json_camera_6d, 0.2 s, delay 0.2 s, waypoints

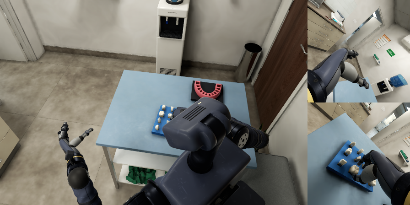R 140 121 1353, -9 54 84, -95 -29 8, 20, tips 15 23 125, 15 72 125, 6 43 74, -10 40 66, -22 39 59. L -319 106 929, 25 -69 68, 97 16 -20, 96, tips 15 12 123, 21 -106 124, 4 -106 125, -13 -107 122, -28 -104 102. Base. Camera 1997, 1 -66 -75
{"right": {"position": [0.140, 0.121, 1.353], "rotation": [-0.287, 0.792, -0.538, -0.953, -0.291, 0.080], "gripper": 0.020, "thumb": [0.015, 0.023, 0.125], "index": [0.015, 0.072, 0.125], "middle": [0.006, 0.043, 0.074], "ring": [-0.010, 0.040, 0.066], "little": [-0.022, 0.039, 0.059]}, "left": {"position": [-0.319, 0.106, 0.929], "rotation": [-0.027, -0.706, -0.707, 0.967, 0.160, -0.196], "gripper": 0.096, "thumb": [0.015, 0.012, 0.123], "index": [0.021, -0.106, 0.124], "middle": [0.004, -0.106, 0.125], "ring": [-0.013, -0.107, 0.122], "little": [-0.028, -0.104, 0.102]}, "base": [0.000, 0.000, 0.000]}

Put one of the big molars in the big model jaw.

{"right": {"position": [0.139, 0.127, 1.359], "rotation": [-0.287, 0.793, -0.538, -0.953, -0.291, 0.079], "gripper": 0.003, "thumb": [0.015, 0.029, 0.124], "index": [0.015, 0.067, 0.125], "middle": [0.006, 0.044, 0.074], "ring": [-0.010, 0.040, 0.066], "little": [-0.021, 0.039, 0.059]}, "left": {"position": [-0.318, 0.106, 0.929], "rotation": [-0.027, -0.706, -0.708, 0.967, 0.160, -0.196], "gripper": 0.096, "thumb": [0.015, 0.012, 0.123], "index": [0.021, -0.106, 0.124], "middle": [0.004, -0.106, 0.125], "ring": [-0.013, -0.107, 0.122], "little": [-0.028, -0.104, 0.102]}, "base": [0.000, 0.000, 0.000]}
